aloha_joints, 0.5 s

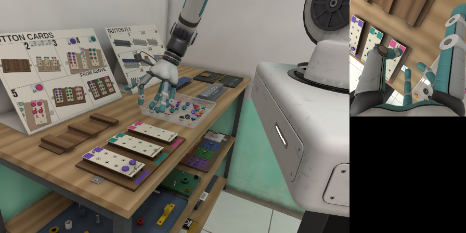R joints 57 46 103 40 45 46, 428 -360 78, 34 33 -88, -63 -61 -47, 49, tips 0 -32 146, 109 -35 133, 19 26 147, -19 26 147, -111 -36 131. Torso joints 780. Base. Camera 264 410 393, 9 -91 -41, -99 -13 8
[1.002, 0.798, 1.794, 0.705, 0.791, 0.803, 0.31, 0.000, -0.032, 0.146, 0.109, -0.035, 0.133, 0.019, 0.026, 0.147, -0.019, 0.026, 0.147, -0.111, -0.036, 0.131, 0.780, 0.000, 0.000, 0.000]

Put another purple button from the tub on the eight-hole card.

[1.073, 0.973, 1.457, 0.601, 0.885, 0.982, 0.31, 0.000, -0.032, 0.147, 0.113, -0.036, 0.129, 0.019, 0.026, 0.147, -0.019, 0.027, 0.147, -0.114, -0.037, 0.128, 0.780, 0.000, 0.000, 0.000]
